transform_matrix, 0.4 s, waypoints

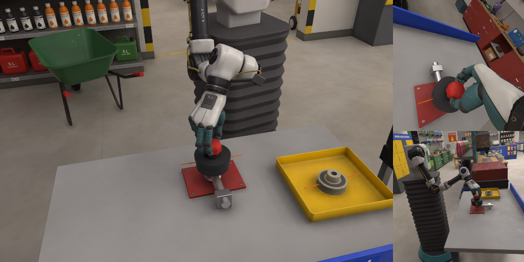R 481 -348 123, 1 1 -100, 60 -80 0, 38, tips 15 20 124, 24 73 125, 7 72 125, -10 42 56, -22 42 51. Base. Camera 1110 -629 638, -77 29 -56, 38 93 -3
matrix: 0.800 0.599 0.012 0.481 0.599 -0.800 0.008 -0.348 0.014 0.001 -1.000 0.123; gripper: 0.038; thumb: 0.015 0.020 0.124; index: 0.024 0.073 0.125; middle: 0.007 0.072 0.125; ring: -0.010 0.042 0.056; little: -0.022 0.042 0.051
base: 0.000 0.000 0.000

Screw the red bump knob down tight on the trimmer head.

matrix: 0.970 -0.244 -0.001 0.482 -0.244 -0.970 0.007 -0.346 -0.003 -0.006 -1.000 0.123; gripper: 0.023; thumb: 0.018 0.047 0.117; index: 0.022 0.058 0.122; middle: 0.006 0.058 0.120; ring: -0.010 0.043 0.056
